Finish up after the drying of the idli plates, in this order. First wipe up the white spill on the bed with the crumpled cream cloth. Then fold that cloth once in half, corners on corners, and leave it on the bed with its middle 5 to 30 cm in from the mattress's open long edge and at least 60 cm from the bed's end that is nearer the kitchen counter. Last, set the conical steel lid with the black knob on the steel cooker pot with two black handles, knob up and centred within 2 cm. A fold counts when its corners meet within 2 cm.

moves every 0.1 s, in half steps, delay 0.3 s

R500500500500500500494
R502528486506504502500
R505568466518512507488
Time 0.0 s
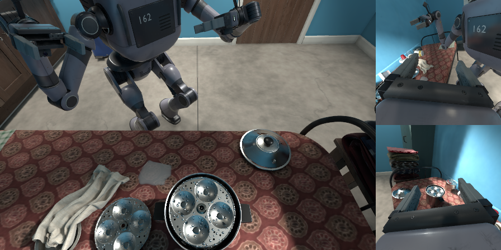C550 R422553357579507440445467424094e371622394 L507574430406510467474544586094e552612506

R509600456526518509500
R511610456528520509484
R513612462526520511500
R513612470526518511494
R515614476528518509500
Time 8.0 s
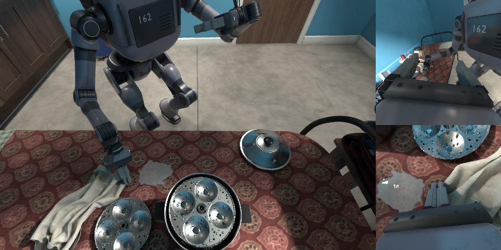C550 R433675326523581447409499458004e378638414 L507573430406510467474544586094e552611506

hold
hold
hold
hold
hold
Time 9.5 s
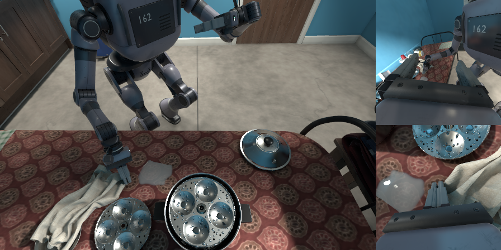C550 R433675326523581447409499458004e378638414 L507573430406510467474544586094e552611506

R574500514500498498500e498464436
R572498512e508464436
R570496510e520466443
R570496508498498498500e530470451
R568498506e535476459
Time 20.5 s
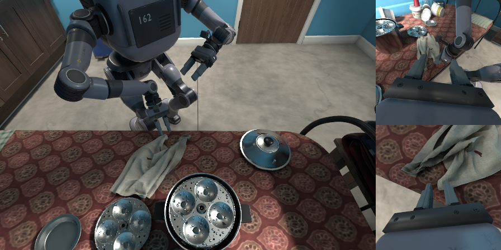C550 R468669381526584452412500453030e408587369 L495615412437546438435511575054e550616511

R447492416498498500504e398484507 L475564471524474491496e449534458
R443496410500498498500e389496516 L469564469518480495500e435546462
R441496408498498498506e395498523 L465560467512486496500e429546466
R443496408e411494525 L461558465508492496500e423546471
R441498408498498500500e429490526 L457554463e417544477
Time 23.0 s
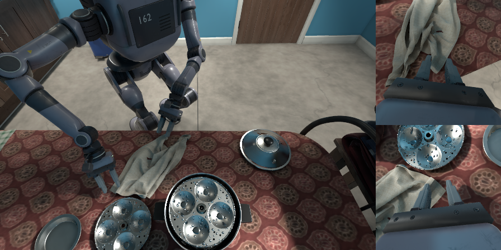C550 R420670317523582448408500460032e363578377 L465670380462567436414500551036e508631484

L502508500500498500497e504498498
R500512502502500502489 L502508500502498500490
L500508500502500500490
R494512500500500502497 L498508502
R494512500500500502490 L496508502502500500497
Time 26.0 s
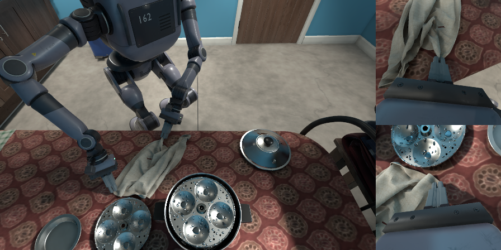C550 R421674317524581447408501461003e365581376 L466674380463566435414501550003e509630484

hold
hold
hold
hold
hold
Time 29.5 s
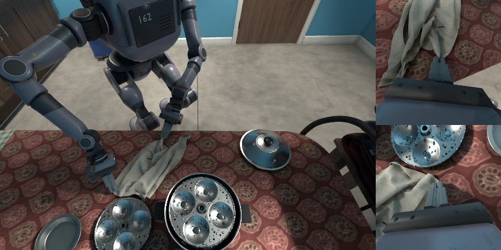C550 R421674317524582447408501461002e365581376 L466674380463566435413501550003e509630483

hold
hold
hold
hold
hold
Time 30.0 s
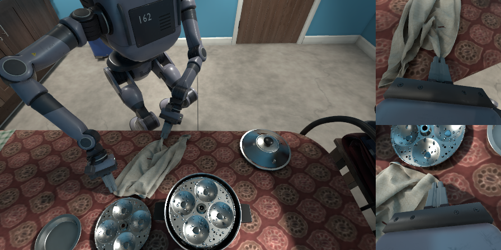C550 R421674317524582447408501461002e365581376 L466674380463566435413501550003e509630483

hold
hold
hold
hold
hold
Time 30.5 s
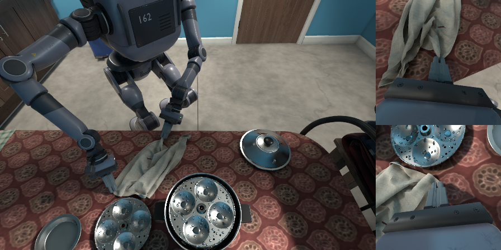C550 R421674317523582447408501461002e365581376 L466674380463566435414501550003e509630483

hold
hold
hold
hold
hold
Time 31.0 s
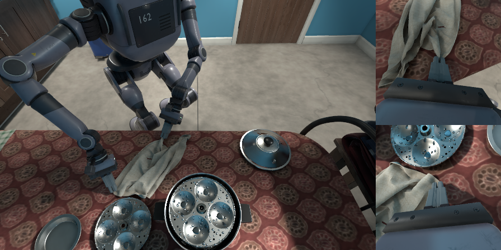C550 R420674317523582447408501461002e365581376 L466674380463566435414501550003e509630483

hold
hold
hold
hold
hold
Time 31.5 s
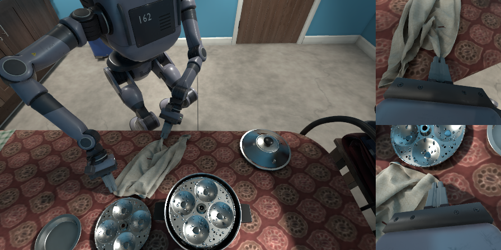C550 R421674317523582447408501461002e365581376 L466674380463566435414501550003e509630483

hold
hold
hold
hold
hold
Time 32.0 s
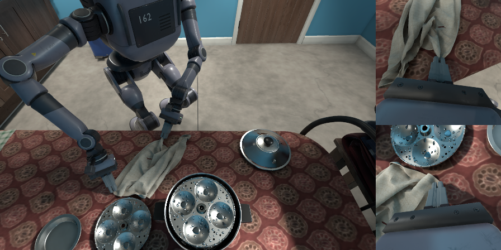C550 R420674317523582447408501461002e365581376 L466674380463566435414501550003e509630484

hold
hold
hold
hold
hold
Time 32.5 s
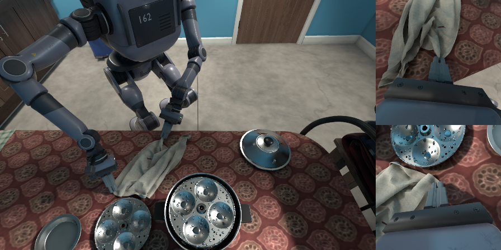C550 R420674317523582447408501461002e365581376 L466674380463566435414501550003e509630484

hold
hold
hold
hold
hold
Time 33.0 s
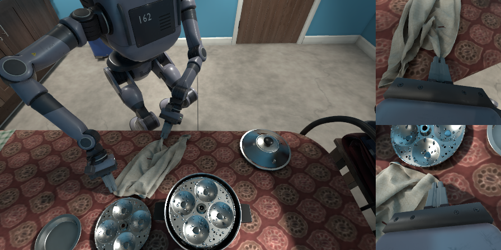C550 R421674317523582447408501461002e365581376 L466674380463566435414501550003e509630483

hold
hold
hold
hold
hold
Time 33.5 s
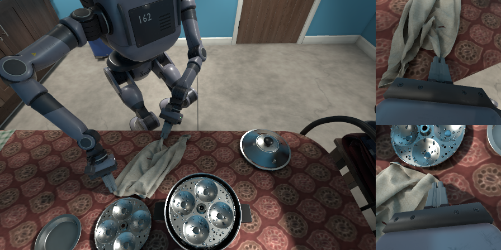C550 R420674317523582447408501461002e365581376 L466674380463566435414501550003e509630484

hold
hold
hold
hold
hold
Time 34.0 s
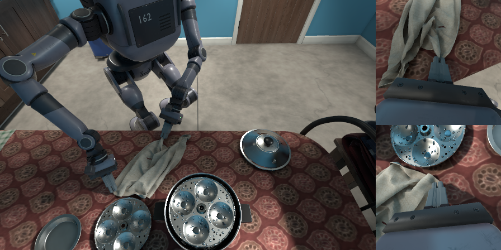C550 R420674317523582447408501461002e365581376 L466674380463566435414501550003e509630484

hold
hold
hold
hold
hold
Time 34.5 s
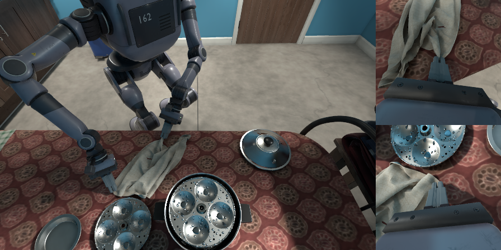C550 R420674317523582447408501461002e365581376 L466674380463566435414501550003e509630484

hold
hold
hold
hold
hold
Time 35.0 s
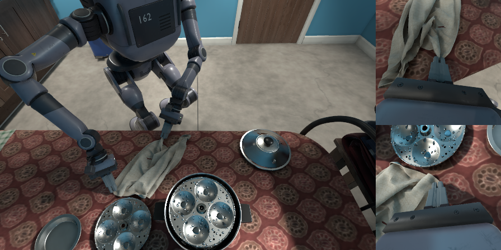C550 R420674317523582447408501461002e365581376 L466674380463566435414501550003e509630484

hold
hold
hold
hold
hold
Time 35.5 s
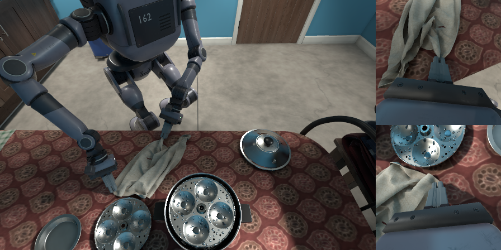C550 R420674317523582447408501461002e365581376 L466674380463566435414501550003e509630484

hold
hold
hold
hold
hold
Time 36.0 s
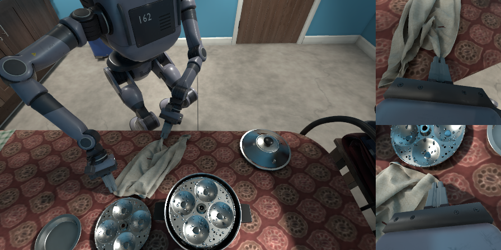C550 R420674317523582447408501461002e365581376 L466674380463566435414501550003e509630484

Re496512504
Re492520508
R496514500e490522510
Re496522506
Re494522508
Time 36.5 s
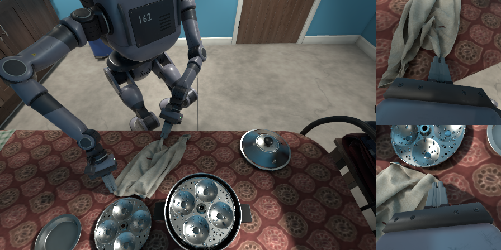C550 R420674317523582447408501461002e365581376 L466674380463566435414501550003e509631484

Re494522508
Re494522508
Re496524508
hold
Re494520510
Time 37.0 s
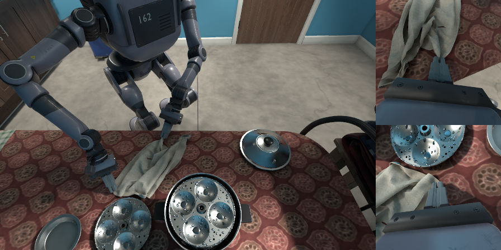C550 R420674317523582447408501461002e362586379 L466674380463566435414501550003e509630484

Re494526512
Re494526512
Re496526512
Re496528512
R496514500500502502500e496528514
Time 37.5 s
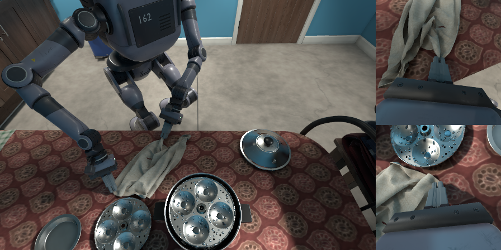C550 R420674317523582447408500461002e359590381 L466674380463566435414501550003e509630484

R496502506e489520516 L502496500
R493470520 L508464504e496506508
R493434532 L514428506e492512514
R495410534 L516412509e490512512
R495416538 L518416509e494506504
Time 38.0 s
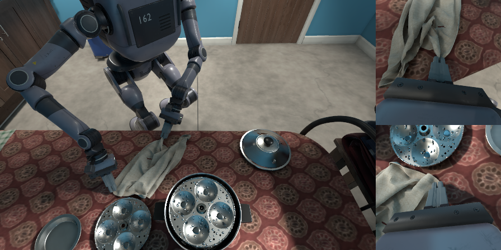C550 R420674318522582447408500462002e357596385 L466674380463567436414500550003e509630484

R495416540 L518416509e500498498
R495414540502500500500 L518414509e512490490
R493414542506504502500 L520412509498504498500
R491414546510508502500 L520412509498508496500
R490412548512510502500 L520410509496508494500
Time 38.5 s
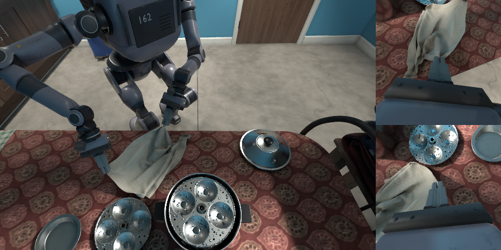C550 R419654327522582447408500461002e349579387 L470653382463567436414500550003e508632486

R490412548514510504500 L520412511496508494500
R490412548514510504500 L522412511496510494500e533466477
R490412550514510504500 L522410511496510494500
R488412550512510504500 L522410511496510494500
R488412548512510504500 L522412513496510494500
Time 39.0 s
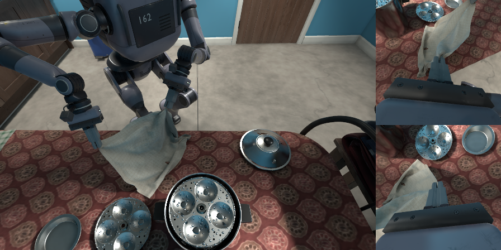C550 R416628341516587453405501469002e345561392 L476628385462567436417506556003e514627481

R490412548512510504500 L522412511496508494500
R490412548514510504500 L520410511496508494500
R490412548514510504500 L520410511496510492500e525446473
R490410548512510504500e499476516 L522410513496510492500e527442475
R490410548512512504500e503468516 L524412511496508494500e529438479
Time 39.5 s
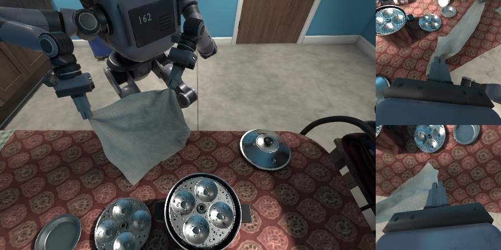C550 R414605354510592462403501478002e342550400 L481604388460567437422513562003e521617475

R491424540512510502500 L518424511496508496500e527444485
R495458522 L510458504
hold
hold
hold
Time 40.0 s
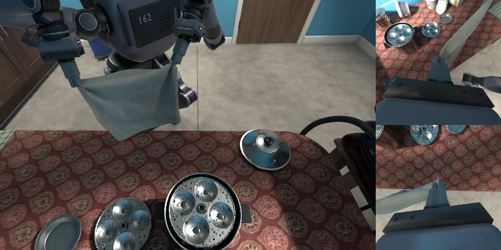C550 R412584367504596471401500486002e342543405 L486582391459567438429519567003e528602468

hold
hold
R500500498
hold
R500500498
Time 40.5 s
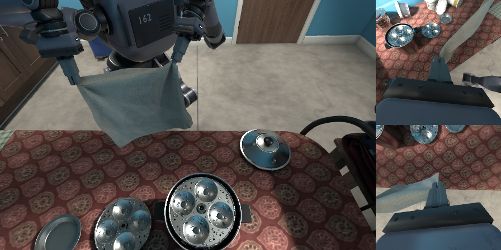C550 R412583367504596471401500486002e342543405 L486582391459567438429519567003e528600468

hold
hold
hold
hold
hold
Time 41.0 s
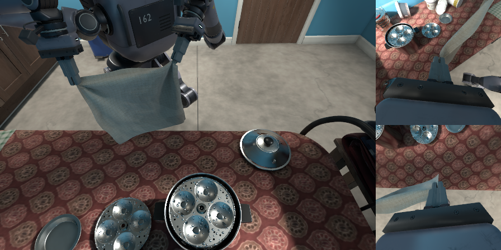C550 R412583366504596471401500486002e342543405 L486582391459567438429519567003e528600468

hold
hold
hold
hold
hold
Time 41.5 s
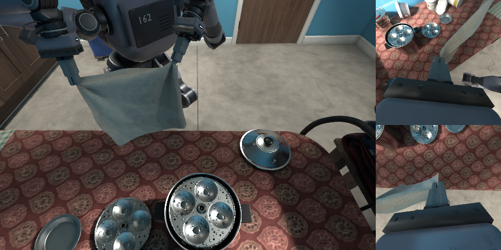C550 R412583366504596471401500486002e342543405 L486582391459567438429519567003e528600468

hold
hold
hold
hold
hold
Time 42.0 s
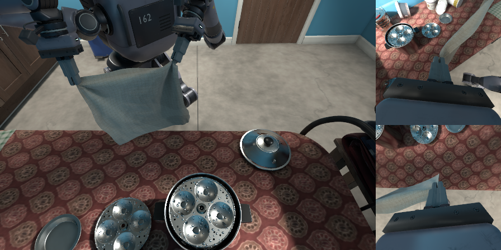C550 R412583366504596471401500486002e342543405 L486582391459567438429519567003e528600468

hold
hold
hold
hold
hold
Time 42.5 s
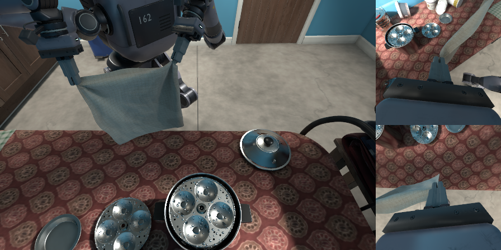C550 R412583366504596471401500486002e342543405 L486582391459567438429519567003e528600468

hold
hold
hold
hold
hold
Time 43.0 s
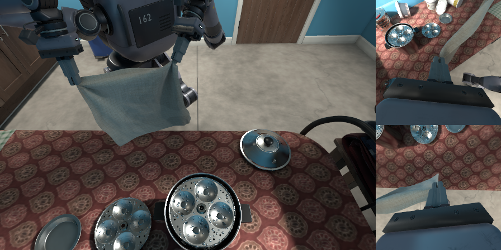C550 R412583366504596471401500486002e342543405 L486582391459567438429519567003e528600468

hold
hold
hold
hold
hold
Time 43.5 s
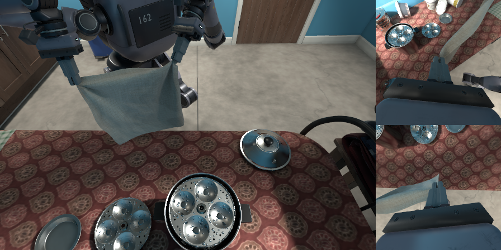C550 R412583366504596471401500486002e342543405 L486582391459567438429519567003e528600468

hold
hold
hold
hold
hold
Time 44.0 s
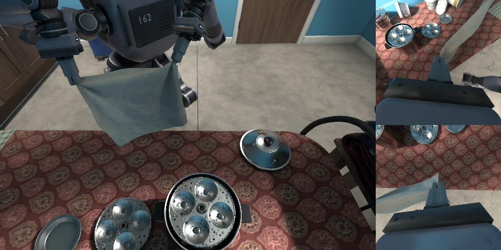C550 R412583366504596471401500486002e342543405 L486582391459567438429519567003e528600468

hold
hold
hold
hold
hold
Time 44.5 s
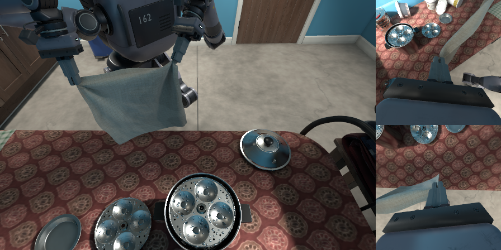C550 R412583366504596471401500486002e342543405 L486582391459567438429519567003e528600468

hold
hold
hold
hold
hold
